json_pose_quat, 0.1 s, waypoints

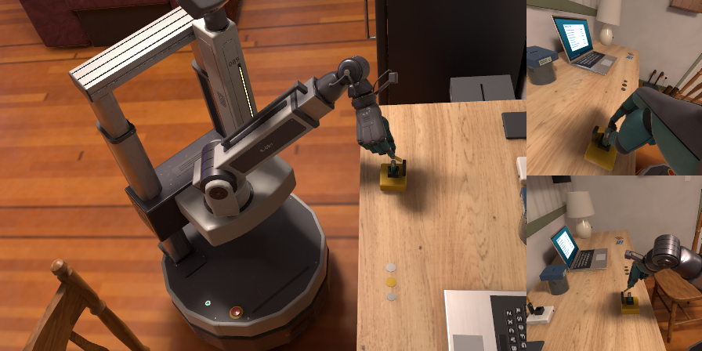R 449 318 124, 32 28 -90, 65 -76 0, 0, tips 16 37 121, 15 64 122, 7 33 73, -8 29 66, -17 30 58. Camera 1198 -440 1336, -58 29 -76, 61 77 -17
{"arm": {"position": [0.449, 0.318, 0.124], "rotation": [0.078, -0.915, -0.339, -0.205], "gripper": 0.000, "thumb": [0.016, 0.037, 0.121], "index": [0.015, 0.064, 0.122], "middle": [0.007, 0.033, 0.073], "ring": [-0.008, 0.029, 0.066], "little": [-0.017, 0.030, 0.058]}}

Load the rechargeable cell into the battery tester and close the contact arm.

{"arm": {"position": [0.438, 0.308, 0.103], "rotation": [0.079, -0.916, -0.337, -0.202], "thumb": [0.016, 0.041, 0.120], "index": [0.016, 0.060, 0.122], "ring": [-0.008, 0.029, 0.064], "little": [-0.016, 0.031, 0.059]}}
